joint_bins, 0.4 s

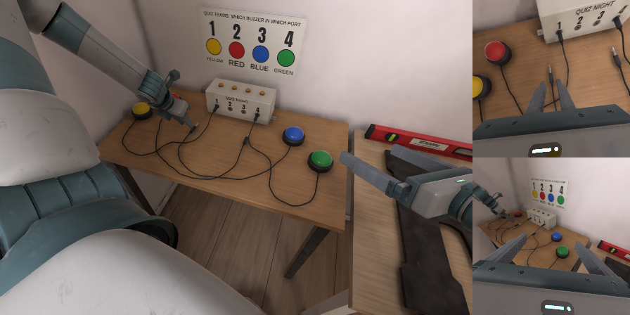R joints 32 13 -23 138 -132 86 12, 537 26 281, 49 78 -39, 81 -57 -12, 128. L joints -29 116 -20 114 39 -22 -90, 494 617 71, 45 13 -88, 27 -96 -1, 28. Torso joints 700. Base. Camera 114 52 641, 49 41 -77, 64 -77 0

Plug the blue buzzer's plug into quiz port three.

128 128 128 128 128 128 128 255 100 121 153 115 126 127 127 56 128 128 128 128
